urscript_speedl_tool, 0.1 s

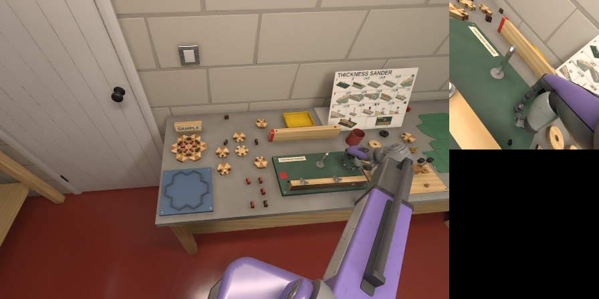R 547 786 514, -1 100 -1, -35 1 94, 11, tips 15 27 122, 15 69 123, 6 36 87, -8 31 78, -18 32 70. Base. Camera 831, 0 80 60, 100 0 0

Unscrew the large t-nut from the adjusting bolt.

speedl(in_tool([0.007, -0.002, -0.003, -0.02, 0.01, 1.98]), a=5)
rq_move(225)
set_thumb([0.000, 0.000, 0.000])
set_index([0.000, 0.000, 0.000])
set_middle([0.000, 0.000, 0.000])
set_ring([0.000, 0.000, 0.000])
set_little([0.000, 0.000, 0.000])
set_base([0.000, 0.000, 0.00])
